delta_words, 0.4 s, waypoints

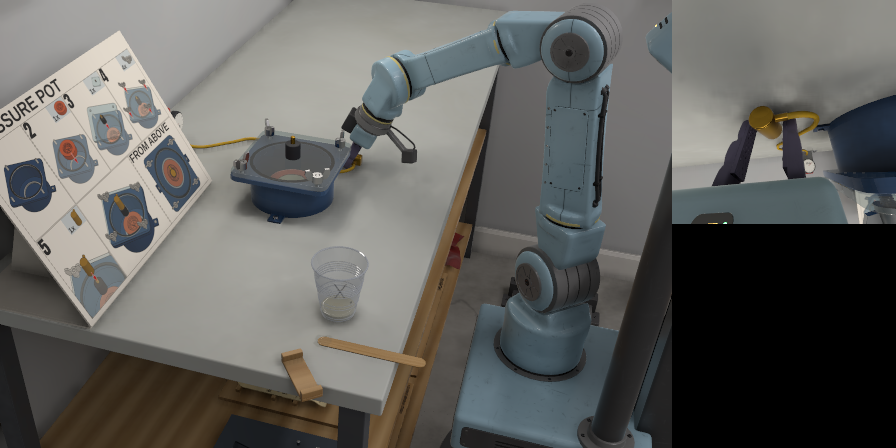R 44 717 1312, -42 90 11, -25 1 -97, 32. Camera 732, 2 55 84, 100 -3 0

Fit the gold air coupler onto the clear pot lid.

R right 0 close 32
